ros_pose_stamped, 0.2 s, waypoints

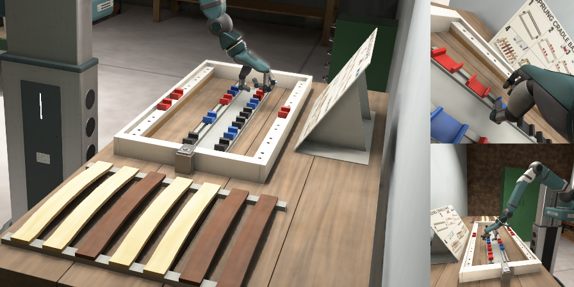R 70 -608 45, -1 -7 -100, 1 -100 7, 22, tips 17 21 107, 17 73 108, 6 43 74. Base. Camera -1685 -947 649, 89 23 -40, 28 -96 7
pose: {position: {x: 0.0699, y: -0.6077, z: 0.0447}, orientation: {x: 0.999, y: 0.002, z: -0.005, w: 0.037}}
gripper: {position: 0.0220}
thumb: {thumb_x: 0.0167, thumb_y: 0.0210, thumb_z: 0.1069}
index: {index_x: 0.0166, index_y: 0.0726, index_z: 0.1079}
middle: {middle_x: 0.0064, middle_y: 0.0435, middle_z: 0.0741}
base: {forward: 0.0000, left: 0.0000, turn_left: 0.000}

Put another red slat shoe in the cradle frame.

pose: {position: {x: 0.0694, y: -0.6077, z: 0.0446}, orientation: {x: 0.999, y: 0.003, z: -0.005, w: 0.037}}
gripper: {position: 0.0226}
thumb: {thumb_x: 0.0166, thumb_y: 0.0208, thumb_z: 0.1070}
index: {index_x: 0.0166, index_y: 0.0727, index_z: 0.1078}
middle: {middle_x: 0.0064, middle_y: 0.0435, middle_z: 0.0742}
base: {forward: 0.0522, left: 0.0000, turn_left: -0.001}
